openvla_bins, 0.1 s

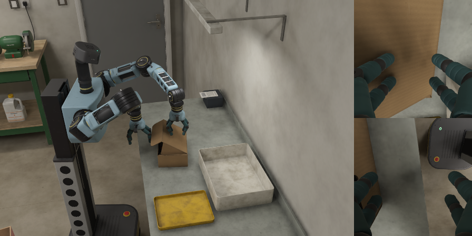R -200 117 1927, 10 84 53, -99 9 4, 92, tips 18 -54 131, 19 54 131, -19 55 131, -19 -54 131. L 3 70 1902, 3 84 54, 100 -2 -1, 48, tips 19 32 131, 19 -32 131, -19 -32 131, -19 32 131. Base. Camera 1222, -2 -85 -53

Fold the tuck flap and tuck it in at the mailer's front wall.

133 130 129 128 131 123 212 128 128 128 128 128 128 128 128 128 128 128 128 128 128 128 128 128 128 111 128 128 128 128 128 128 128 128 128 128 128 128 128 128 128
